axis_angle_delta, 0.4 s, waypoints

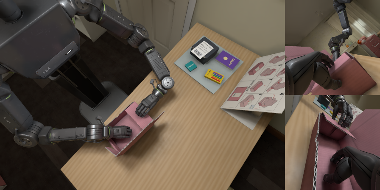R 444 -36 795, 1 1 -100, 62 78 1, 39, tips 13 13 105, 18 64 105, 4 66 106, -10 64 102, -23 66 92. L 454 106 860, -2 -67 -74, 3 74 -67, 46, tips 13 -10 105, 18 -69 105, 4 -69 105, -10 -69 102, -23 -71 92. Base. Camera 656 -3 1669, -30 21 -93, 73 67 -8

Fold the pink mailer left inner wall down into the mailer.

right position: -0.2 -0.3 -1.4; rotation: -0.27 0.93 -0.26 0.5; gripper: 2.0; thumb: 0.1 0.9 -0.1; index: 0.0 -0.1 0.0; middle: 0.0 -0.9 -0.1; ring: 0.0 0.0 0.0; little: 0.0 0.0 0.0
left position: 0.1 -0.1 -0.1; rotation: 0.91 -0.04 -0.41 0.6; gripper: 4.6; thumb: 0.0 0.0 0.0; index: 0.0 0.1 0.1; middle: 0.0 0.0 0.0; ring: 0.0 0.1 0.0; little: 0.0 0.2 0.0
base: 0.0 0.0 0.0
